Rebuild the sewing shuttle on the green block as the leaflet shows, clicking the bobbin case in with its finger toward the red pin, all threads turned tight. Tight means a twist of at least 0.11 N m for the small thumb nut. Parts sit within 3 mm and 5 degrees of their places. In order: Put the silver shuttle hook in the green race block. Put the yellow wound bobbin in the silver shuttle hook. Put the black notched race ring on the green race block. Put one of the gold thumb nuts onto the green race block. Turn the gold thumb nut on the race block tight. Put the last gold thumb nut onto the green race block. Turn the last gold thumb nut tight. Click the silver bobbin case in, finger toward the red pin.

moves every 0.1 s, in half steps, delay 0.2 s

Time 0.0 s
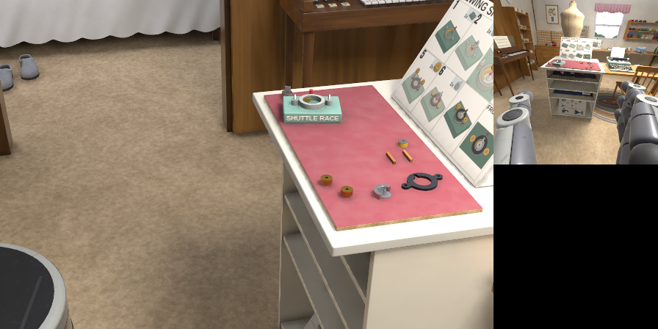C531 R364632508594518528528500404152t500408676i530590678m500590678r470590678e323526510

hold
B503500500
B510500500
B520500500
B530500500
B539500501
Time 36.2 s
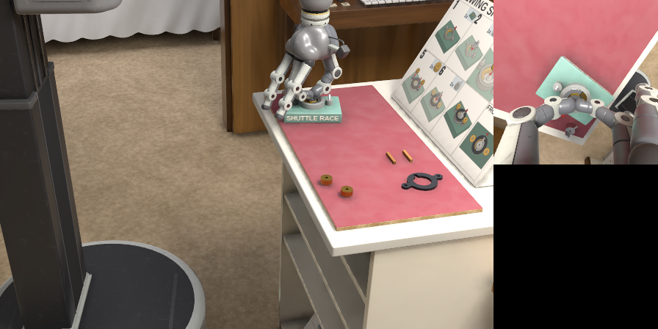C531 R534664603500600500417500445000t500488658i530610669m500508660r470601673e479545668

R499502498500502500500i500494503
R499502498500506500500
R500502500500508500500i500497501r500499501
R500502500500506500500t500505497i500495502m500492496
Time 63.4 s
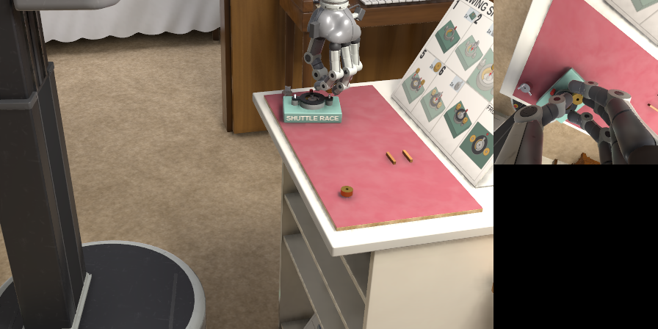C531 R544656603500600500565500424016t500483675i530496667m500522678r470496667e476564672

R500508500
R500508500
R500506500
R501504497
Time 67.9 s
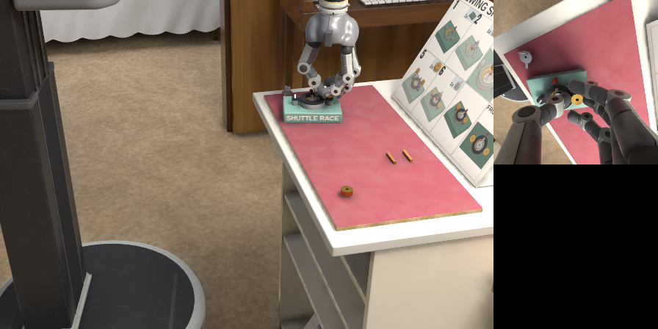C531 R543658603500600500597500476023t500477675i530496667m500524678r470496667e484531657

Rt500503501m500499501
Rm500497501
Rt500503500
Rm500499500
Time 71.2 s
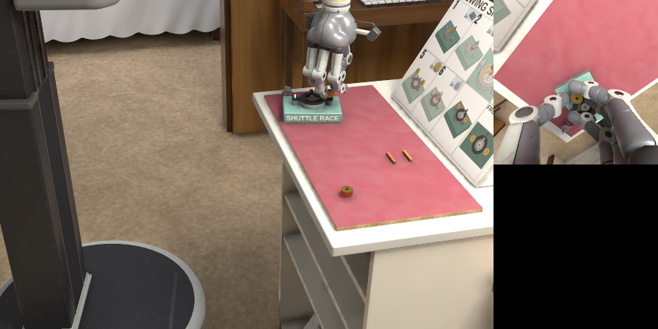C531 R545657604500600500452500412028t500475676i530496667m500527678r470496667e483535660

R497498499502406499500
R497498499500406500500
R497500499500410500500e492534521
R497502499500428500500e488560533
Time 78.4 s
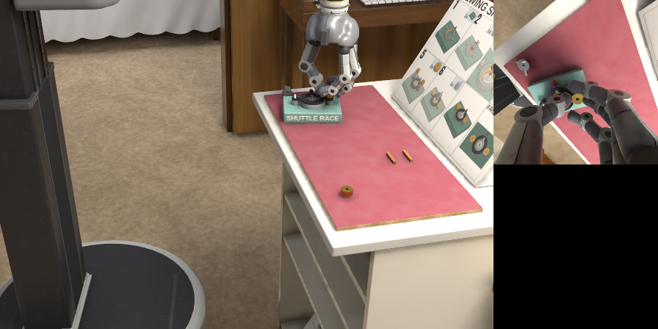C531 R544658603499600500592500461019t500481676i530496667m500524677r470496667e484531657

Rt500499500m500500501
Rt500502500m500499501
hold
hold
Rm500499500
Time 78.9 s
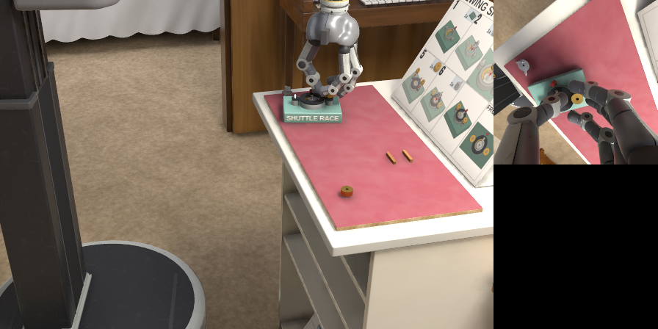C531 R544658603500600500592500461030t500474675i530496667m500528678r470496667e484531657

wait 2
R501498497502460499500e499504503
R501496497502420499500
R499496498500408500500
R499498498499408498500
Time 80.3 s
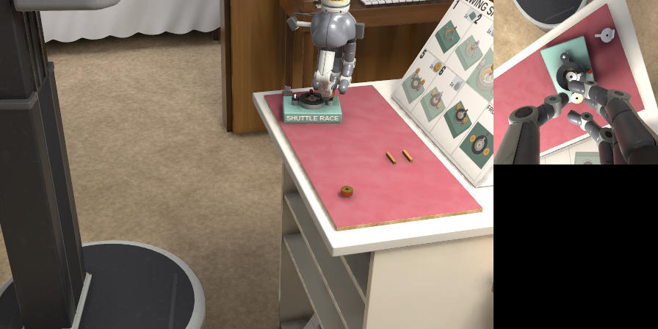C531 R544657602500600500528500596028t500475675i530496667m500527678r470496667e484532657

R500500500500406500500
R500500500500406500500e497504505
R500500500500404500500
R503500501500404500500
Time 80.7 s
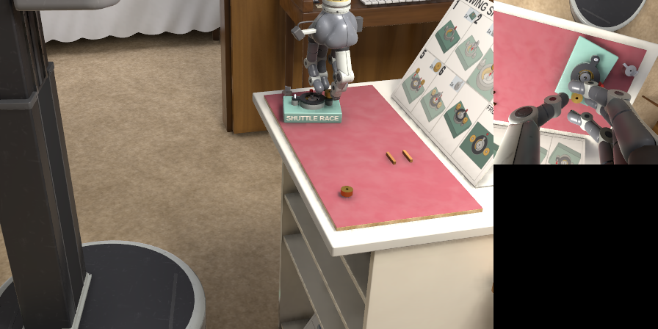C531 R545657602500600500455500589028t500475675i530496667m500527678r470496667e484533657

R503500501500404500500e497504505
R500500500500404500500
R501500502502404499500e496506508
R501500502502404499500
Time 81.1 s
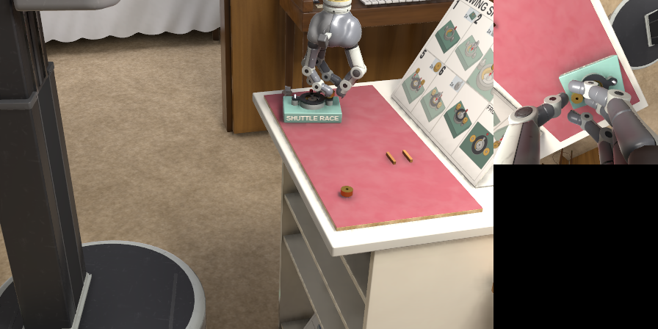C531 R545657603499600500406499535028t500475675i530496667m500527678r470496667e484534658

R499500503499404498500
R499500503499404498500
R499500503500404500500
R498500501500406500500e496506508
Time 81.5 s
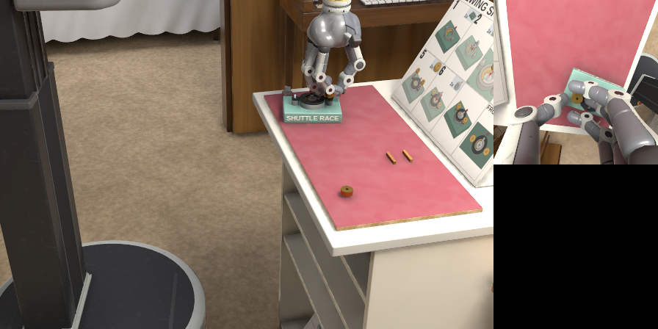C531 R545657603500600500408500462028t500475675i530496667m500527678r470496667e484535659

R498500501500408500500
R498500501500408500500
R498500501500408500500
R497500499500408500500e496506508
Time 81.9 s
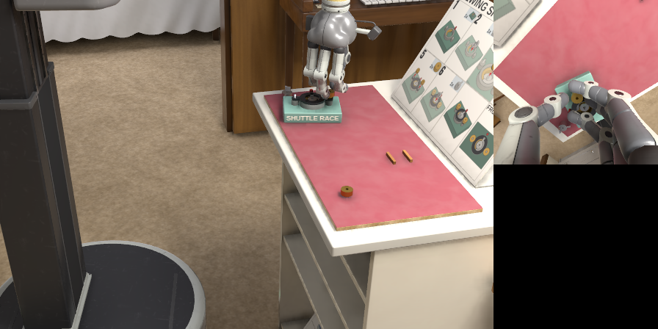C531 R545657604500600500457500410028t500475675i530496667m500527678r470496667e483536660

R497500499500408500500
R498500501500410500500e492534521
R497502499500408500500e484580541
R497506499500404500500e479606545
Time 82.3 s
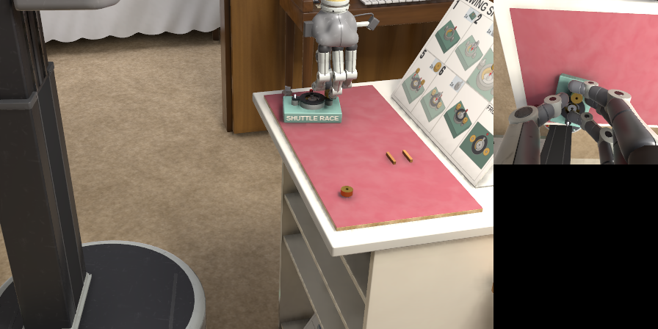C531 R544657603500600500527500404028t500475675i530496667m500527678r470496667e483537661

R500506500500420500500e485576526
R500502500502458499500
R499500498
hold
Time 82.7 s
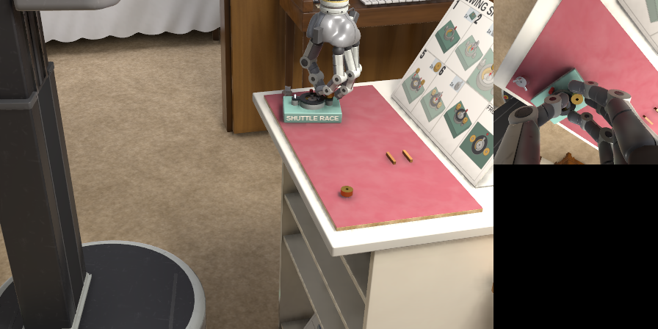C531 R544658603500600499579500438028t500475675i530496667m500527678r470496667e479554669

hold
hold
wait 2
R500502500
hold
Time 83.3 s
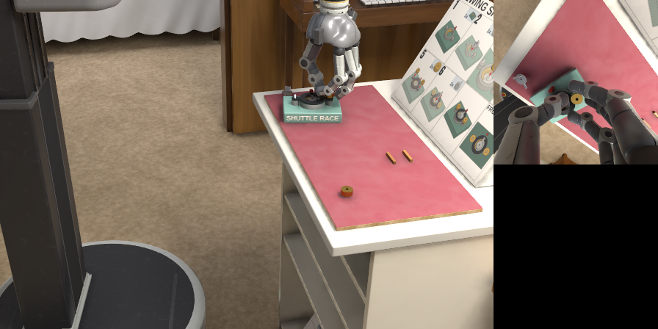C531 R544658603500600500579500439028t500475675i530496667m500527678r470496667e479554669

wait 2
Rt500506500m500495501
Rm500491498
Rm500491498
Rm500490497
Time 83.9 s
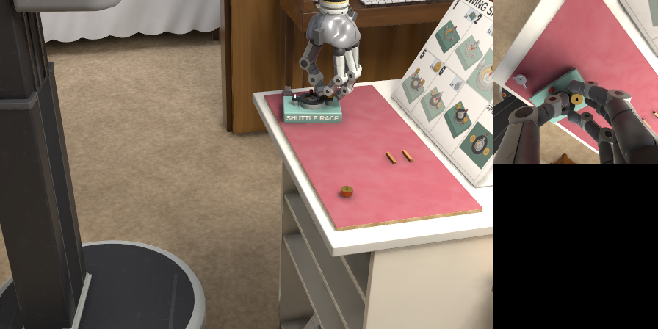C531 R544658603500600500579500439026t500476675i530496667m500526678r470496667e479554669

Rt500503501m500490497
Rt500505501
Rt500507500
Rt500508499
Rt500508497
Rt500507495
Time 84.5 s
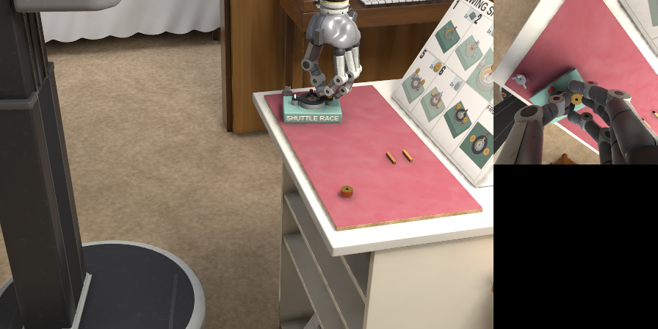C531 R544658603500600500579500439017t500480677i530496667m500521678r470496667e479554669

hold
hold
R500498500500540500500
R500498500500582500500
R502500499500596500500e510452484
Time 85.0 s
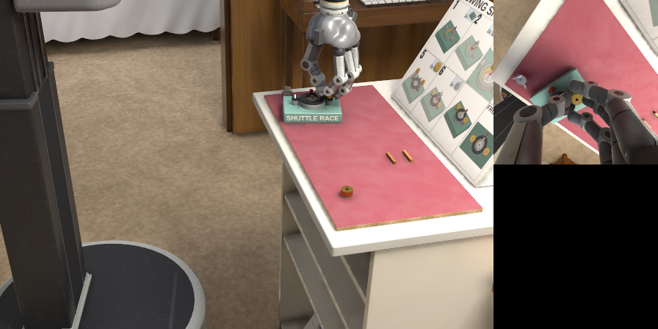C531 R544658603500600500579500439017t500481676i530496667m500521678r470496667e479554669

R502500499500596500500e520422464
R502498499500594500500e520410453
R502498499500594500500
R502498499498592501500
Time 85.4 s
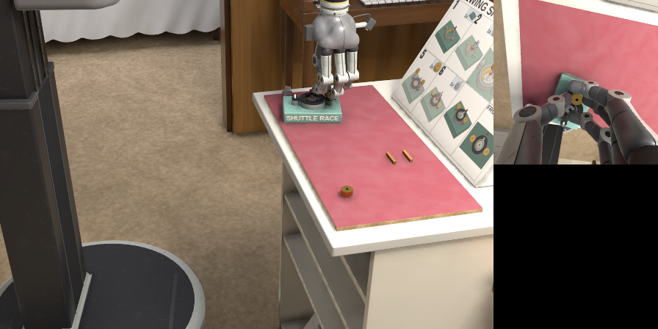C531 R544659603500600500523500403016t500481675i530496667m500521678r470496667e482543665

R502498499498594501500
R502498499500594500500
R501498497502596499500
R501498497500596500500
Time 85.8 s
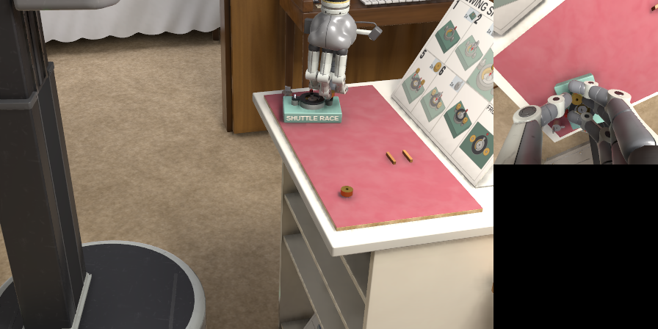C531 R545658603500600499452499412016t500481675i530496667m500521677r470496667e483536660

R501498497500596500500
R501498497500596500500e501500497
R499498498500596500500
R499498498500594500500
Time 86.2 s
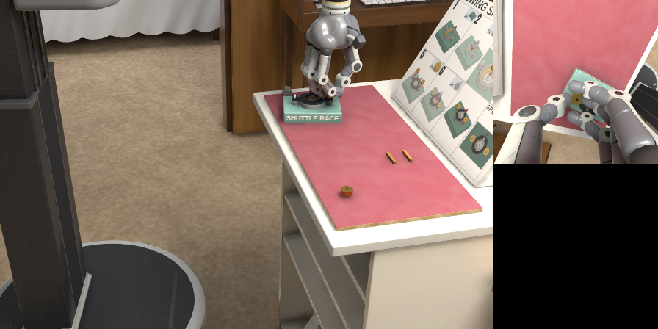C531 R545658603500600500405500468016t500481675i530496667m500521678r470496667e484534658

R499498498500596500500
R499498498500596500500e502502499
R499498498500596500500
R499498498500596500500
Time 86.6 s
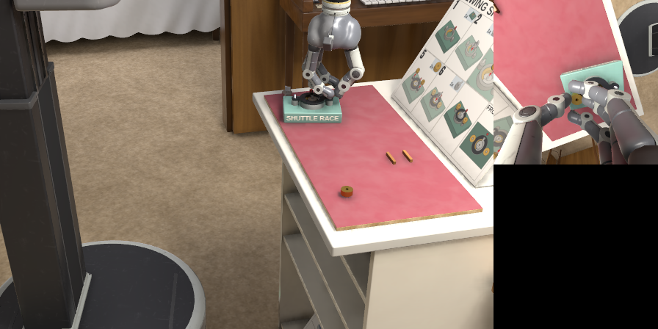C531 R545658603500600500409500541016t500481675i530496667m500521678r470496667e484533658

R497498499500596500500
R497498499500596500500
R497500499500596500500e500500500
R497500499500594500500
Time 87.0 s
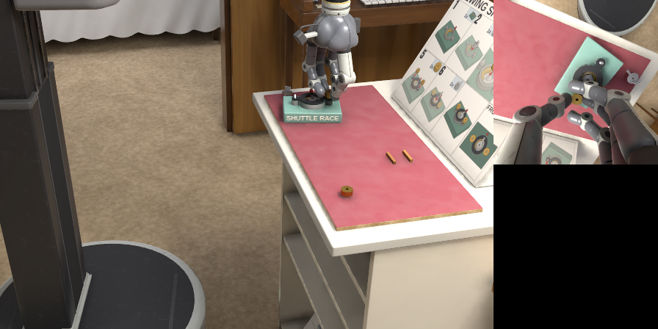C531 R544658602500600500461500592016t500481675i530496667m500521678r470496667e484533657

R498498501500594500500
R498498501502596499500
R498498501502596499500e500500500
R498498501500596500500
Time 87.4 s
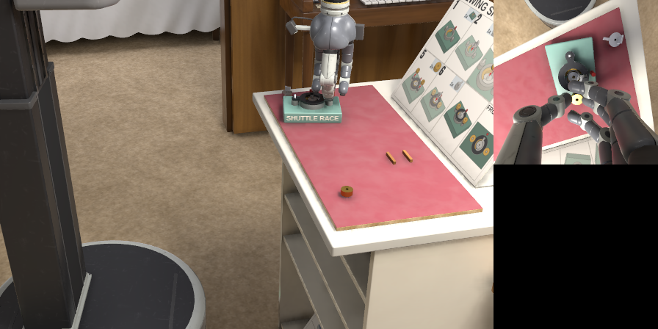C531 R544658602500600500533500594016t500481675i530496667m500521678r470496667e484532657

R498498501500596500500
R500498500500596500500
R500498500500596500500
R501498502500594500500e499502503
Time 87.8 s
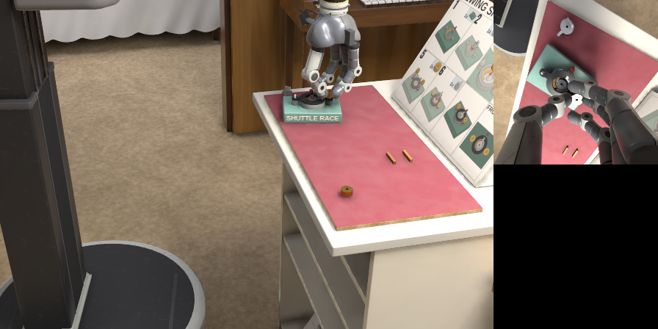C531 R544658603500600500588500547016t500481675i530496667m500521678r470496667e484532657

R501498502500592500500
R500498500500566500500
R500498500500528500500
R500498500500506500500
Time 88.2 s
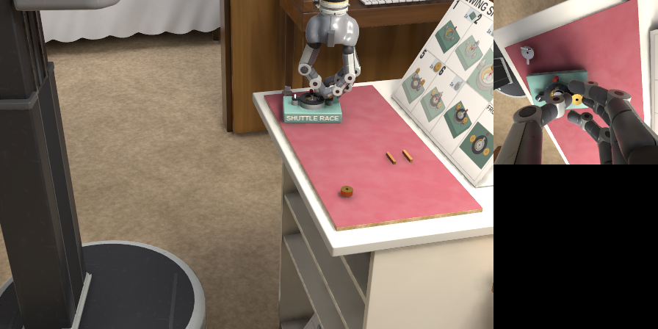C531 R544658603500600500597500476016t500481675i530496667m500521678r470496667e484532657

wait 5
R499496498
hold
hold
Rt500494500m500505500
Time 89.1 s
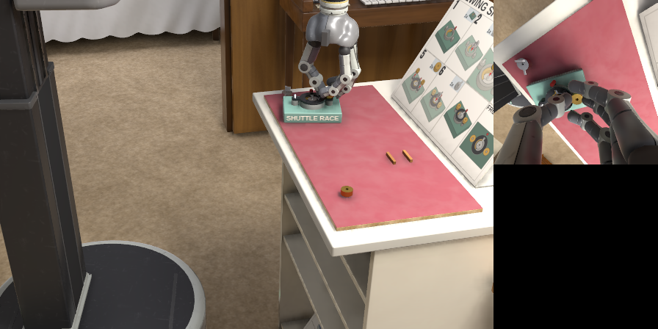C531 R544658603500600500593500464016t500481675i530496667m500521678r470496667e484531657

Rt500491500m500506500
R500498500t500491499m500505499
Rt500495500m500503500
Rt500500501
Rt500502501m500500501
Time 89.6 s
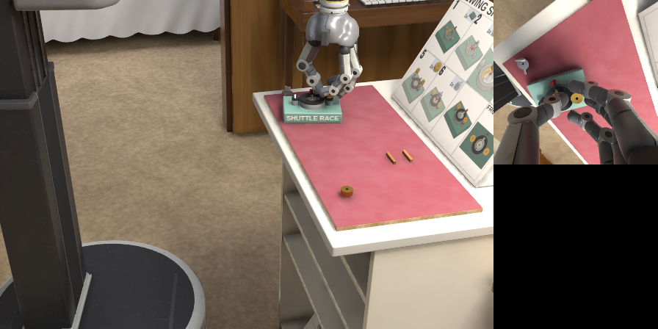C531 R544658603500600500593500464029t500474675i530496667m500526677r470496667e484531657

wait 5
R500502500
hold
hold
hold
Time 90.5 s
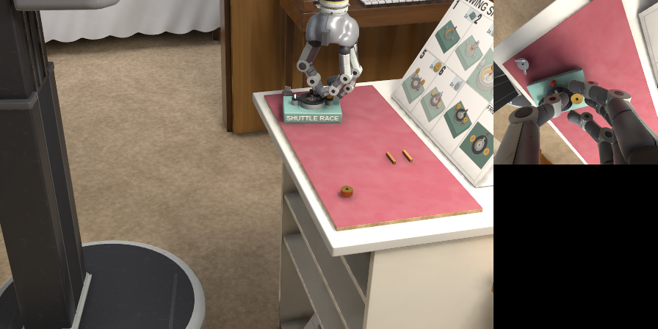C531 R544658603500600500593500464028t500475676i530496667m500527678r470496667e484531657

R499496498500458500500
R499494498500418500500e500500500
R499496498500406500500
R499498498500404500500
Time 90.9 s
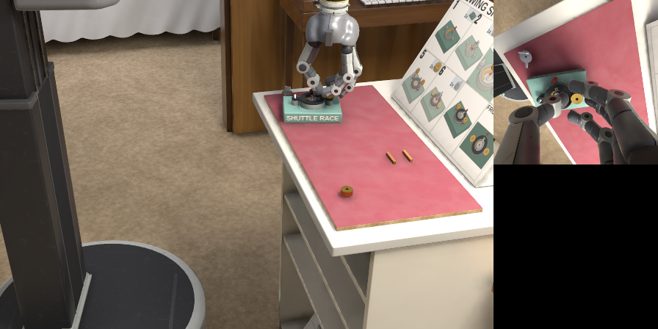C531 R544658603500600500599500485028t500475676i530496667m500527678r470496667e484531657

R499500498501404502500e502504499
R501500497501406502500
R502500499500404500500
R500500500500404500500
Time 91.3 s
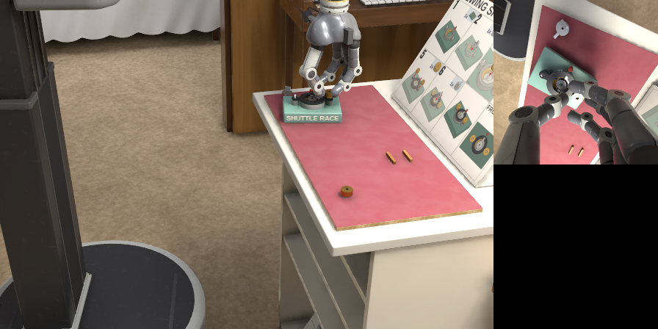C531 R544657602500600500583500556028t500475676i530496667m500527678r470496667e484531657

R500500500500406500500e499506504
R502500499500406500500
R502500499500404500500
R502500499500404500500
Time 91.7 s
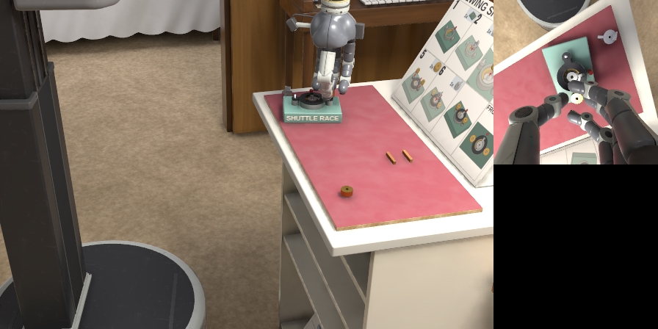C531 R544657602500600500523500597028t500475676i530496667m500527678r470496667e484532657

R502500499500404500500e499504503
R501500502500406500500
R501500502500406500500
R500500500500406500500e499506504
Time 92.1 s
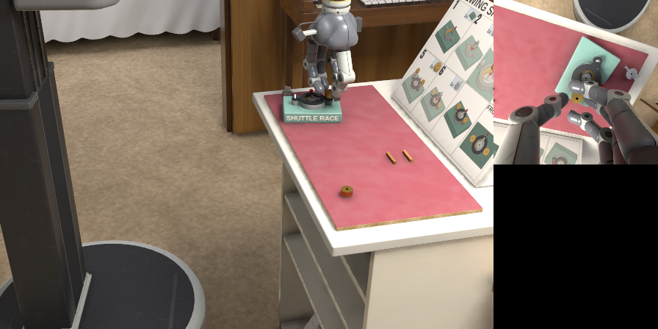C531 R545658602500600500451500587028t500475676i530496667m500527678r470496667e484532657

R500500500500404500500
R501500502500404500500
R501498502502404499500
R501500502502406499500e497504505
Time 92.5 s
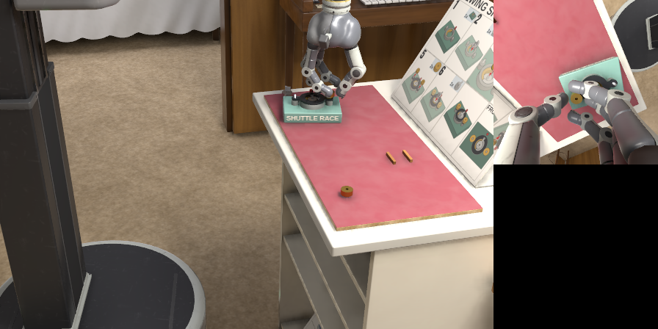C531 R545658603499600500405500531028t500475676i530496667m500527678r470496667e484533658

R501500502499406498500
R499500503499404498500
R499498503500404500500
R498500501500404500500
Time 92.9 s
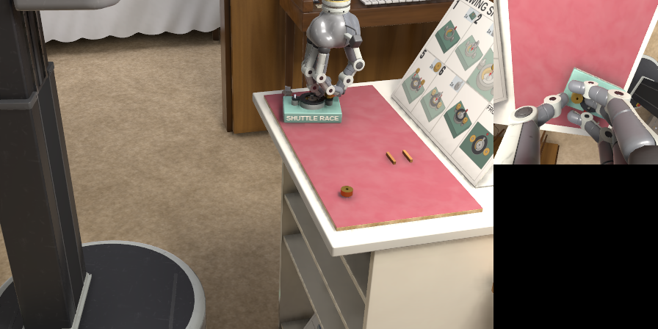C531 R545658603500600500409500459028t500475676i530496667m500527678r470496667e484534659

R498500501500404500500e497506505
R498500501500406500500
R498500501500406500500
R498500501500404500500
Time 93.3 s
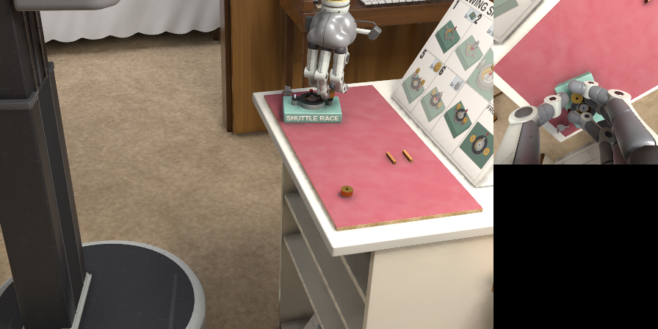C531 R544658603500600500461500408028t500475676i530496667m500527678r470496667e483534659

R498500501500404500500e499506504
R498500501500412500500
R499500498500436500500
R499502496500458500500
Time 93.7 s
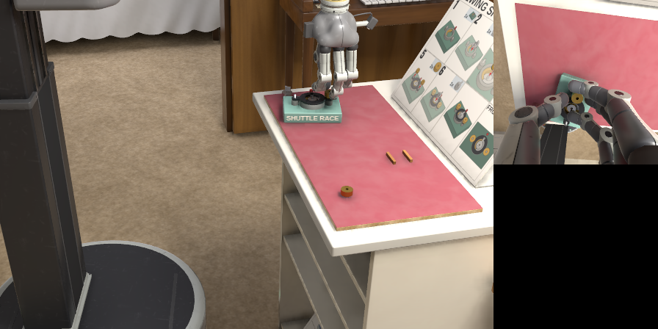C531 R544657604500600500533500406028t500475676i530496667m500527678r470496667e483535660

R499502498500466500500
R500502500500468500500
R500502500500468500500e498512507
R497504499500468500500e492544526
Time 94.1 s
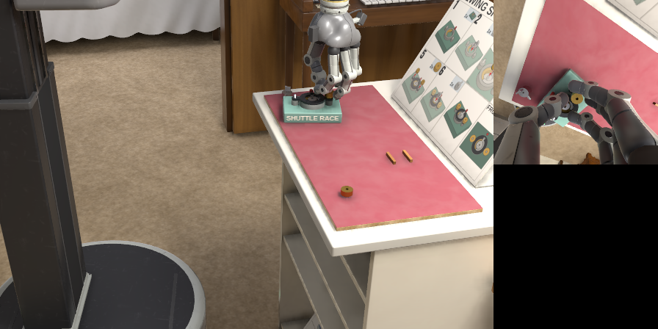C531 R544658603500600500563500423028t500475676i530496667m500527678r470496667e483535660

R497502499500474500500e487564536
R501500502
hold
hold
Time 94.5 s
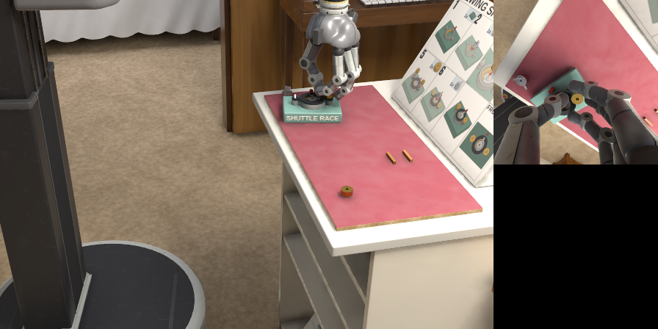C531 R544658603500600500578500438028t500475676i530496667m500527678r470496667e481543665

hold
Rt500506500m500494500
Rm500491498
Rm500491497
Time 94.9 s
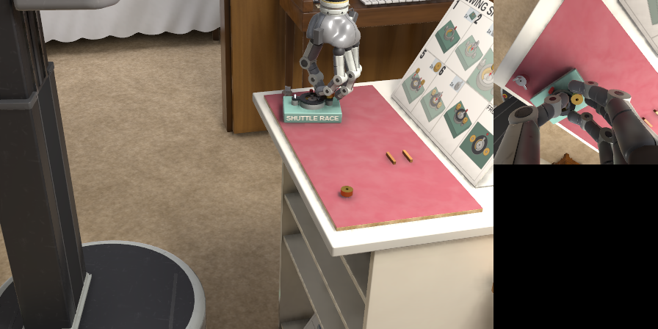C531 R544658603500600500578500438028t500475676i530496667m500527678r470496667e481544665

Rm500490496
Rt500504500m500490496
Rt500505500
Rt500507500
Rt500508499m500490497
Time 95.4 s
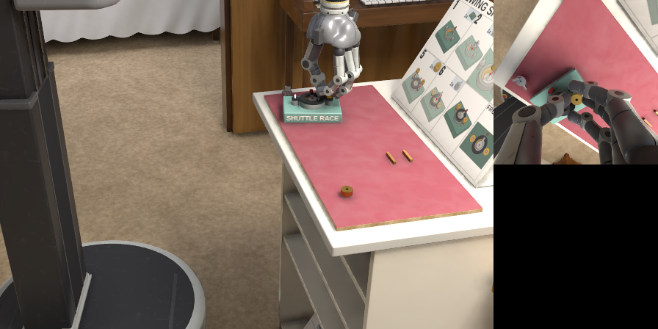C531 R544658603500600500578500437018t500480676i530496667m500521677r470496667e481544665

Rt500508498
Rt500508497
hold
hold
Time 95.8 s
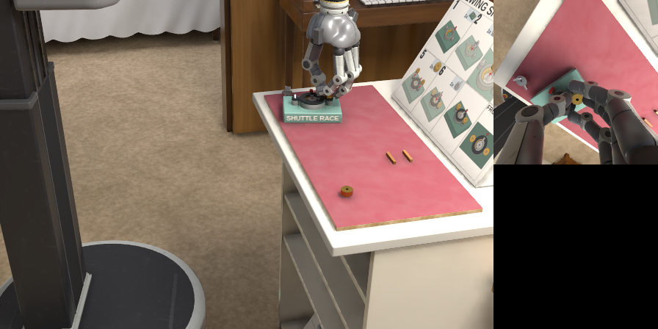C531 R544658603500600500578500438017t500481677i530496667m500522678r470496667e481544665

R502500499500540500500
R502500499500582500500
R502500499500596500500e508466480
R502500499500596500500e510450472
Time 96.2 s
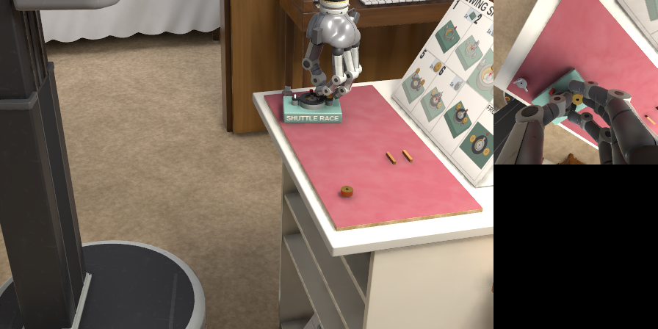C531 R544658604500600500570500428017t500482677i530496667m500522678r470496667e481543665

R502500499500596500500
R502500499500596500500
R499500498498596501500
R499500498498594501500
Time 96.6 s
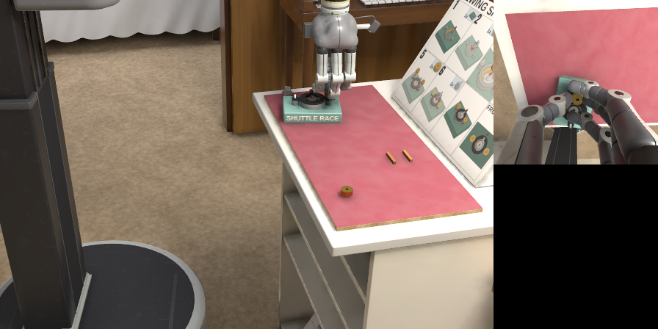C531 R544658604500600500502500400017t500482677i530496667m500522678r470496667e483536660

R499500498500594500500
R499500498500596500500e500500500
R499500498500596500500
R499500498500596500500
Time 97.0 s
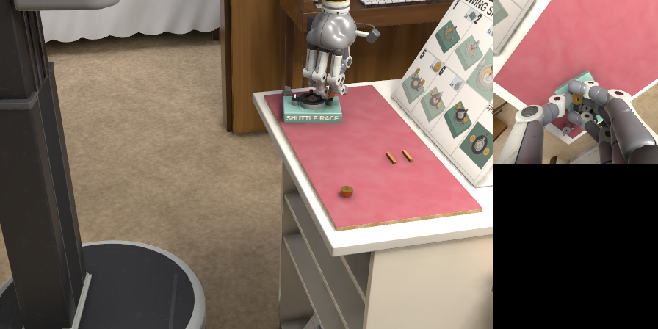C531 R545658603500600500434500424017t500482677i530496667m500522678r470496667e484534659

R499500498500596500500
R499500498501596502500e500500500
R497500499501596502500
R497500499500594500500
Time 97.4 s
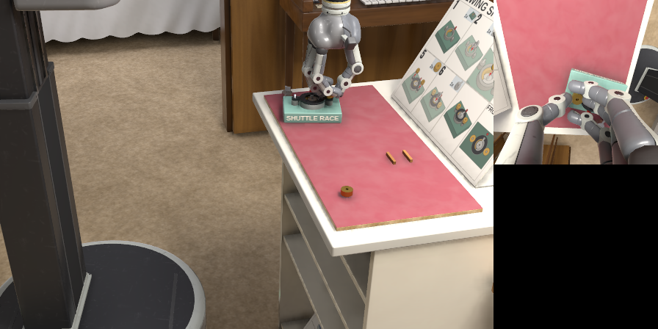C531 R545658603500600500401500490017t500482677i530496667m500522678r470496667e484533658

R497500499500594500500
R498500501500596500500e500500500
R498500501500596500500
R498500501500596500500
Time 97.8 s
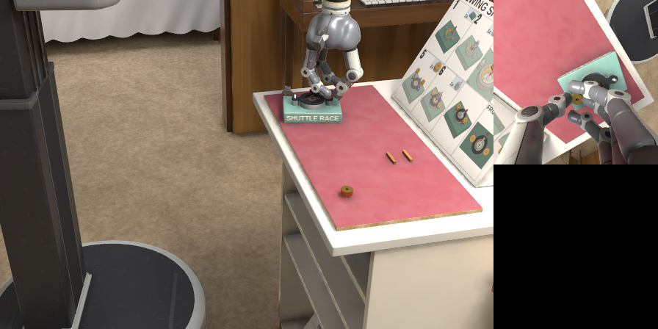C531 R545658602500600500420500559017t500482677i530496667m500522678r470496667e484533657

R498500501503596501500
R498500501503594501500e500500500
R498500501500594500500
R499498503500596500500
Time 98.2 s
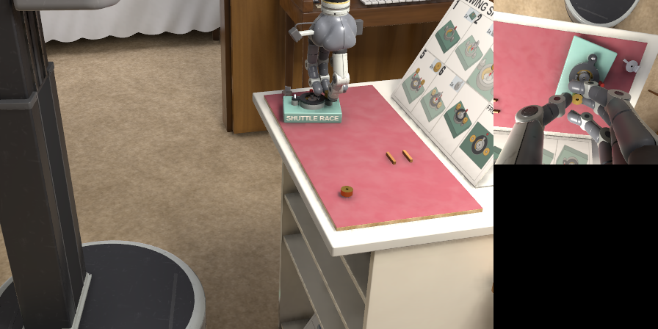C531 R544658602500600500482500598017t500482677i530496667m500522678r470496667e485532657

R499498503500596500500
R501500502500596500500
R501500502500596500500e500500500
R501498502500596500500
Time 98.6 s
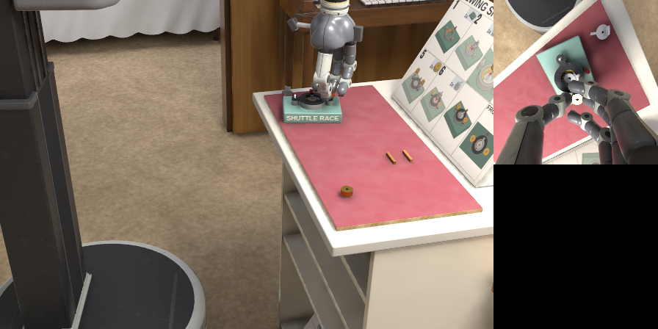C531 R544658602500600500553500585017t500481677i530496667m500522678r470496667e484532657

R501498502500596500500
R501500502500594500500
R501500502500594500500e499502503
R501498502500594500500
